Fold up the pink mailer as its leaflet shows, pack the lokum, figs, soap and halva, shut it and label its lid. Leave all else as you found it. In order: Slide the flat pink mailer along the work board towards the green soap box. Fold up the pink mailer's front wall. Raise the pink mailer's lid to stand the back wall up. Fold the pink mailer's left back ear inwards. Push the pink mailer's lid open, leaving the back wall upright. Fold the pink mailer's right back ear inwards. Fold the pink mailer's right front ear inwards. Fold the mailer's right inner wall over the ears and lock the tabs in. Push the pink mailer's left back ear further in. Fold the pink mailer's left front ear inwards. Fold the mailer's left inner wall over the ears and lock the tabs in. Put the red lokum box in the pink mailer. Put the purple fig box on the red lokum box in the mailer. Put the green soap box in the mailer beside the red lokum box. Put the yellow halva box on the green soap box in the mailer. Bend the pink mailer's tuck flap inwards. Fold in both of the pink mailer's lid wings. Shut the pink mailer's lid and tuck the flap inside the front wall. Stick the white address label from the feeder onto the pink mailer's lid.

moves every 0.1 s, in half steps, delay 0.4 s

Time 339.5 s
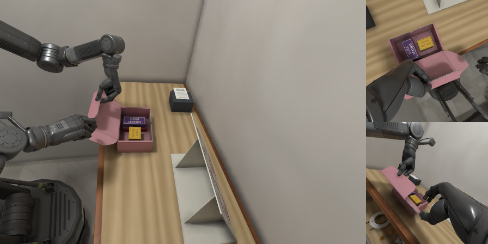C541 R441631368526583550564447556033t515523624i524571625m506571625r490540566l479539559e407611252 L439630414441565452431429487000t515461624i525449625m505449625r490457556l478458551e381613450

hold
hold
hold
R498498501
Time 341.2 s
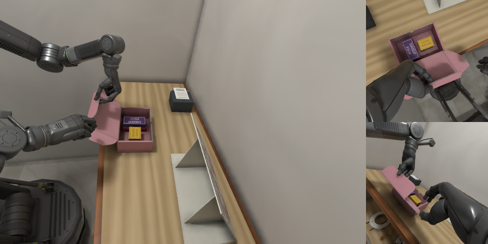C541 R441631368526583550564447556033t515523624i524571625m506571625r490540566l479539559e407611252 L439630414442566452431429487006t515468625i525446625m506446625r490457556l478458551e381613450

Lt501506499i499495500r500500503
Lt500502499m500498499r500500502l500500502
L494492501502500487500t500499500r500500502e483502516
L484482500505500468500t500496500i499500500e457504543
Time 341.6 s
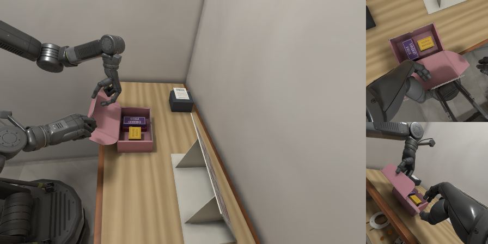C541 R441631368526583550564447556033t515523624i524571625m506571625r490540566l479539559e407611252 L440630414442566452431429487038t515484623i525430625m506430626r490459563l478460556e380613450

L474474498509500450500t500495501r500500502l500500502e432500568
L466470496511500440500t500494501e417494579
L462458493511500435500t499495501l501500501e412498565
L459444492511500433500r500501500
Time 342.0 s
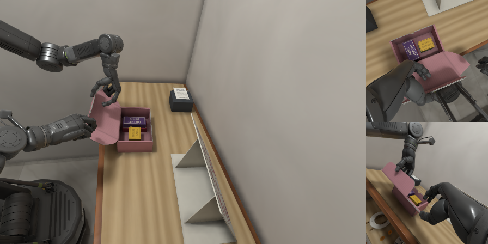C541 R441631368526583550564447556033t515523624i524571625m506571625r490540566l479539559e407611252 L438629414452575454421441485040t516484623i524429625m506429625r490459565l478460558e377613454

L458444511508504439500t500497500
L455460547502510449500e383512536
L455486585497516461500t500499500e355498539
R499498503 L457508610494520472500e343476541
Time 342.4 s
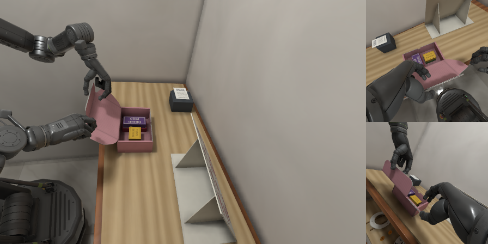C541 R441631369526583550564447556033t515523624i524571625m506571625r490540566l479539559e407611252 L433622413487591460404479482035t515479624i523429625m506429625r490459566l479460559e360613467

L466524614496526472500e356462532
L478536607502532465500e378466514
L492540591509534457500e412484497
L507542571515532451500e447510481
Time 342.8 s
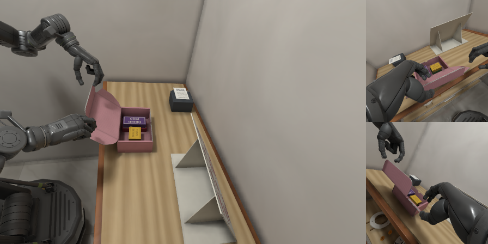C541 R441631369526583550564447556033t515523624i524571625m506571625r490540566l479539559e407611252 L425617427511591460401508492033t515477624i523429625m506429625r490460566l479460559e333612475

L514542551517528452500e477534469
L515534537517524459500
L511526524512518471500
L507514512507510483500
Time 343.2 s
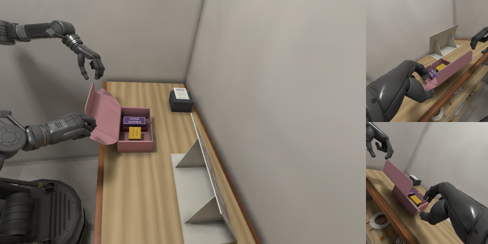C541 R441631369526583550564447556033t515523624i524571625m506571625r490540566l479539559e407611252 L423625446527587459408536516033t515478624i523429625m506429625r490460566l479460559e313609476

hold
hold
hold
hold
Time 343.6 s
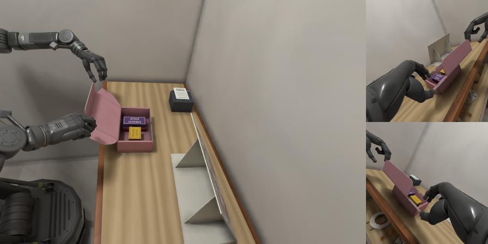C541 R441631369526583550564447556033t515523624i524571625m506571625r490540566l479539559e407611252 L426631452542583462421554531033t515478624i523429625m506429625r490460566l479460559e313616470

hold
L501498497
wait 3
R504514512t500503500i500496500m500496500 L510516493t500496500i500504500m500503500
R510530522t500504500i500495500m500495500 L519532485t500495500i500505500m500504500
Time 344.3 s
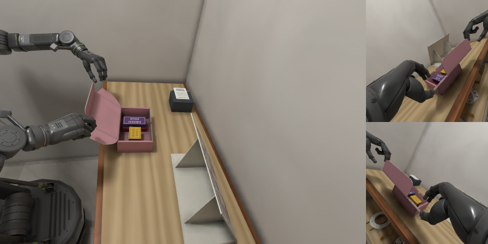C541 R441631369526583550564447556033t515523624i524571625m506571625r490540566l479539559e407611252 L426630452541583462421553531033t515478624i523429625m506429625r490460566l479460559e313616470

R512540526506504499500t500504500i500495500m500495500 L523542483495498498500i500505500
R511540524510506497500t500504500i500495500m500495500 L523540483493494495500t500496500i500505500m500504500
R509536520510506497500t500503500i500495500m500495500 L517536484492494493500t500496500i500505500m500504500
R509528516510504497500t500503500i500495500m500495500 L513530486493494492500t500496500i500505500m500504500
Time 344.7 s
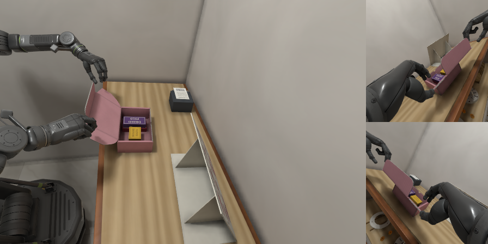C541 R441634371526583550564447556028t515525624i524568625m506568625r490540566l479539559e406614255 L427634451541583462421553531028t515475624i523432625m506431625r490460566l479460559e315618469

R505516509t500504500i500495500m500495500 L510518493495496496500t500496500i500505500m500504500
R501506502502502499500i500495500m500495500 Lt500496500i500505500m500504500
R502500499t500504500i500494500m500495500 L502498499t500496500i500505500m500504500
Rt500504500i500494500m500494500 Lt500496500i500506500m500504500
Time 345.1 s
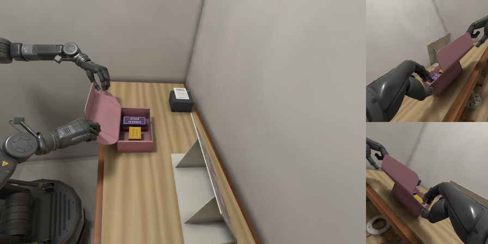C541 R444642376530578555564441549017t515529624i524561626m506561626r490540566l479539559e400622260 L431642447547578459423559524017t515469624i523439626m506436625r490460566l479460559e316624462

Rt500504500i500494500m500494500 Lt500496500i500506500m500504500
R501498502497498499500t500504500i500499499 L502498499503502501500t500498500i500506500m500504500
R507490505486484499500t500501500i499497499m500499499 L510490497516516505500t500501499i500501499m500504500
R516482509469470496500t501510496i498494497m500496497r500500499l500500499 L519482497532532508500t500500499m500504500
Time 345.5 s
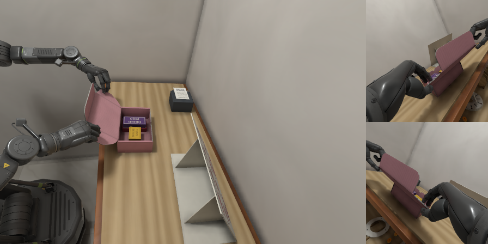C541 R444642376530578554564441549006t515534624i524555626m506554626r490540566l479539559e398623260 L432642447547578459423559524007t515465625i524445626m506441625r490460566l479460559e316625462

R525478512456458494500t502519492i497489496m499492495r500500497l500500497e631414507 L527478495541544509500m500504500
R526478515452450494500t503526489i497487494m499490494e616418522 L528476494545550512500t500498500i500501500m500502500
R527476520452444494500t502524490r500500497e601430536 L531474490547554511500t500489497i499505499m500502498r500500499
R525476525454440495500i498487495m499493496r500500497l501501498e595430551 L533472485544558510500t501479493i498509497m500506496r500500497l500500498
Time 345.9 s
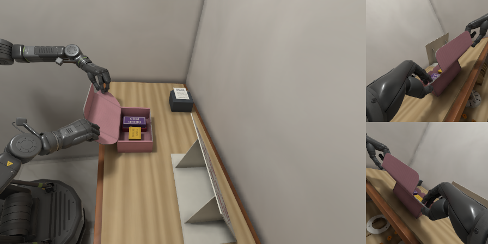C541 R445640377526583549558446561003t515534624i524554626m506551625r490540566l479539559e409617260 L433641447540584463425553539006t515468625i524447626m506445625r490460566l479460559e322622466

R523480531458436498500l501501498e591428564 L535474477539562509500t501472489i497513495m499509495
R525480539462434500500r500500497l501501498 L537478471533566512500t501475490i497513494r500500497l500500497
R520486546466430505500r500500497l500500498 L535482463531570515500i497514494r500500497
R513492550470430507500 L530488459527570517500r500500497l501499498
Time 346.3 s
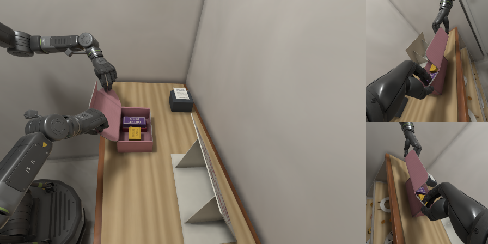C541 R450635380515596524521473594000t516536623i524553625m505548623r490540562l479540555e431602266 L439636445521596482448526582000t516464624i524447626m506451622r490460564l479460558e342613473

R501498549474436507500t500522491i496489495m501494497r500501497l500500498 L519496456524562514500r500500497l501499498
R491506543478448505500 L507504458520550512500m500507496r500500497l500499498
R487508527485468501500t501520492i496491496m501491495l500501498 L499506469513530507500
L498504483504512503500t502480492i495511495m500510494r500499498l500500498
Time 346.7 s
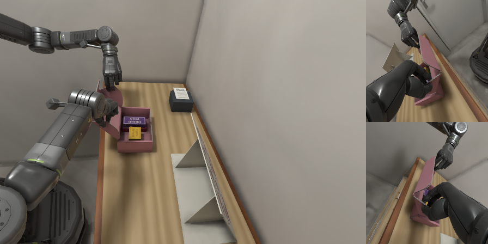C541 R453632387506600507480494598000t516537623i525551625m504549623r490540559l479540553e446590284 L444632439508600495487506599000t516463623i525449625m505451623r490460561l479460556e367604470

R495504503498498501500i498492496m498488493r499501499
R496504502 Li496510495m502511493r500499498l500499498
hold
Ri498493497r500502499
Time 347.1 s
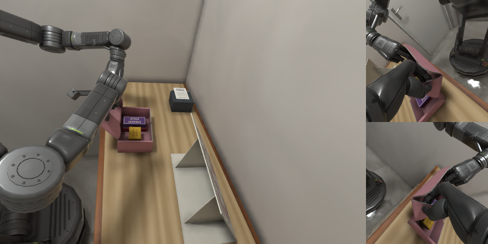C541 R452632393504600498456504590000t515538623i522550624m509551624r491541557l478541551e450588297 L445633435503600504511495599000t514462623i524450625m502449623r490460558l479459553e377600466

Lt504479492r499498499l500500499
R499498498500500500500 L499498498500500500500
hold
Rt502520492m496487492 Lm503512493r500499500
hold
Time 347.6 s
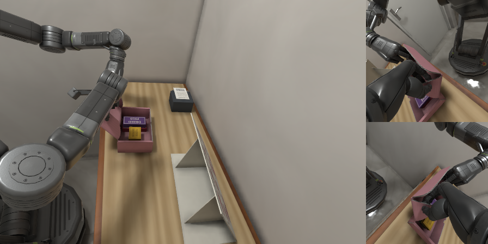C541 R452632393504600497456504590000t515538623i523550624m509551624r490543556l478541551e450588298 L445633435502600504512496599000t514463623i524451624m502450623r490459556l478458551e377600466

hold
R499498498500500500500 L497498499500500500500t502479492i496511495m500511494
hold
hold
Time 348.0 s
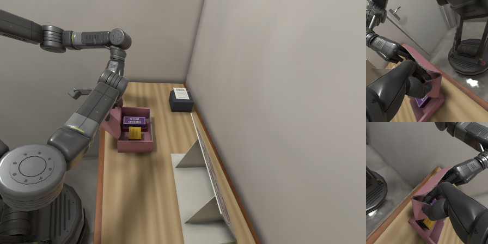C541 R452632392504600497455504589000t516538623i523550625m509551624r490543556l478541551e450588298 L445633435502600505512495599000t515462623i524450625m504450623r490457556l478458551e377599466

R496498502
Rt501518493i498494497 Lt502481493i498510496m498508495
Rt500508497i499497499m498495497 L498498496t501491497i499505498m499504498
Rt500500499i500501500m500501500 Lt499500500i500499500m501500500
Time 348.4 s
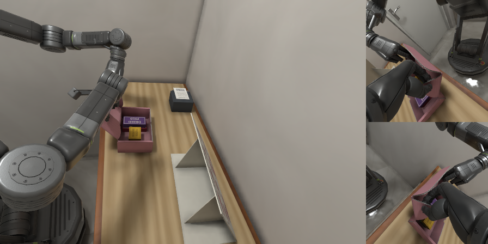C541 R452632392504600497455505589000t516538623i523550625m508550624r490543556l478541551e450588298 L445632435502600505512494599000t515462623i523450625m507450623r490457556l478458551e377599466

Rt500499500 Lt500501500m501499500
Rt500499500i500502500m501502500 Lt500501500i500498500m501498500
Rt500499500i500503500m501502500 Lt500501500i500497500m500498500
Rt500498500i500504500m501504500 Lt500503500i500496500m500496500
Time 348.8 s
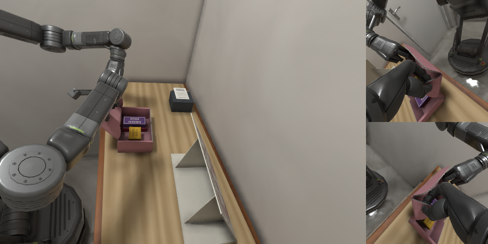C541 R452632392504600497455505589000t516537623i523551625m508551624r490543556l478541551e450588298 L445632435502600505512495599000t515464624i523449625m507450624r490457556l478458551e377599466

Rt499490500i501513500m500513500r500498504l500500503 Lt499510500i500487501m500487501r500502503l500501504
Rt498482500i501519501m499514500l500499503 Lt499517499i501483500m500482501r500502506l500501503
Rt498476500i502519501m499515501r500498507l501498506 Lt499522498i501481500m499480501r500501505l501502506
Rt498479499i500513500m498514501r500500504l500499504 Lt499519498i501487500r500501503l501500503
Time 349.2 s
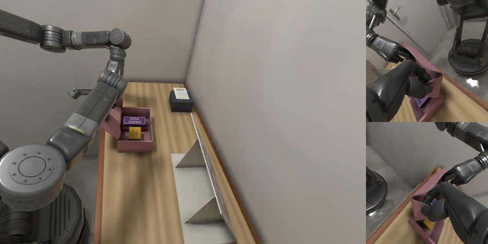C541 R452632392504600497455504589006t517533623i523554625m509554624r490543556l478541551e450588298 L445632435502600505512495599005t516467624i523446625m507447624r490457556l478458551e377599466

Rt499486499i499506500r500500503l500500503 Lt499514498r500500502l500500503
R499498498r500500502l500500502 Lt499507499i500497500r500500502l500500502
R499498489510516497500t500503501m499502500r500500502 L495498507490484494500t500501500m500499500r500500502
R498500476521536493500t500508501r500500502 L491498516480462488500t500493502r500500502
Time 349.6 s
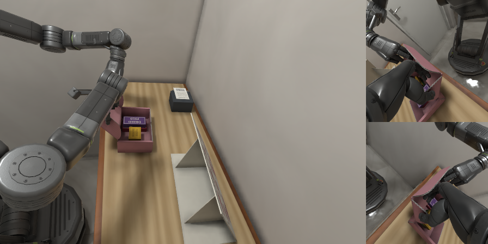C541 R452632392504600497455504589052t515507623i525575625m508573625r490541562l478540557e450588298 L445633435502600505512495599051t515491623i524425625m507425625r490459562l479460556e377599466

R494492460530554493500t500509501r500500502l500500501 L479488529473446483500t500490502r500500502l501500501
R488476452536560494500t500507501 L474474537470440482500r500500502
R486466449537564501500t500505500r500499501 L471466543467436486500
R486464449534566509500t500505500l501500501 L472464545465434494500t500497500l500501501
